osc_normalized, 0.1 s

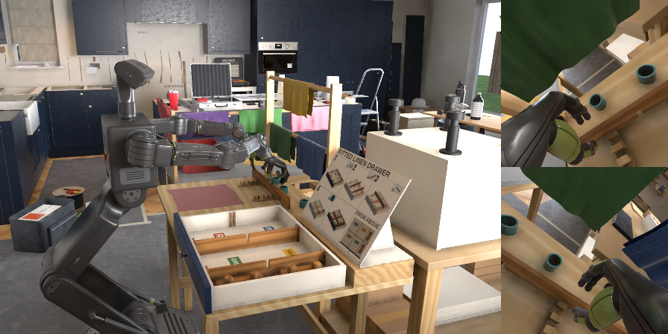R 669 46 88, 0 0 -100, 100 -7 0, 34, tips 15 22 124, 24 71 125, 7 72 125, -10 40 66, -21 39 59. L 684 294 87, 0 0 -100, -100 6 0, 34, tips 15 -22 124, 24 -71 125, 6 -72 125, -10 -40 66, -22 -39 60. Base. Camera -164 -1680 717, 36 89 -28, 93 -38 0

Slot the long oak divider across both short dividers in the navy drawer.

[0.000, 0.000, -0.026, 0.000, 0.000, 0.000, 0.29, 0.000, 0.000, 0.000, 0.000, 0.000, 0.000, 0.000, 0.000, 0.000, 0.000, 0.000, 0.000, 0.000, 0.000, 0.000, 0.000, 0.000, -0.031, 0.000, 0.000, 0.000, 0.28, 0.000, 0.000, 0.000, 0.000, 0.000, 0.000, 0.000, 0.000, 0.000, 0.000, 0.000, 0.000, 0.000, 0.000, 0.000, 0.000, 0.000, 0.000]
